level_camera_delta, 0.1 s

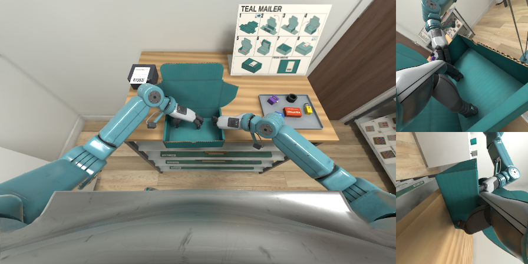R 99 526 335, -13 77 62, -99 -15 -2, 3, tips 13 42 122, 21 60 124, 4 61 128. L -45 532 313, 1 100 7, -100 1 1, 81, tips 15 2 124, 21 -94 125, 4 -94 125. Base. Head 0 62. Camera 548, 0 88 47, 100 0 0

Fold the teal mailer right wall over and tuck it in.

R499501502514502490497t501515494i500496499m500489496 L498512499500500502497t500496501i501500500m500500500
